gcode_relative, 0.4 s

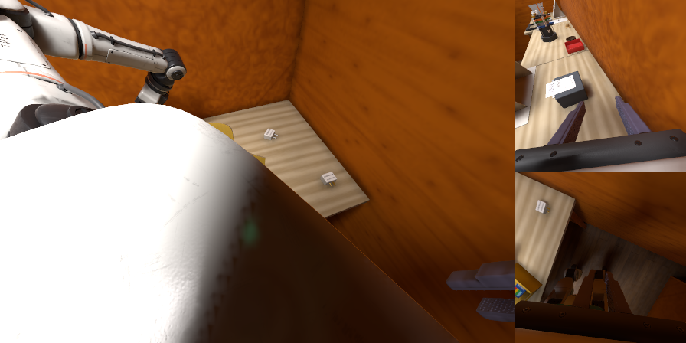R 328 -127 1079, 0 0 -100, -9 -100 0, 24. L 108 738 958, -64 46 -62, 59 81 0, 67. Base. Head 50 55. Camera 116 55 1346, 37 44 -82, 77 -64 0

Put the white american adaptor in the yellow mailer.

T2 G91 G1 X81.0 Y-2.5 Z-50.6 A-0.1 B0.1 C-0.3 S67.2
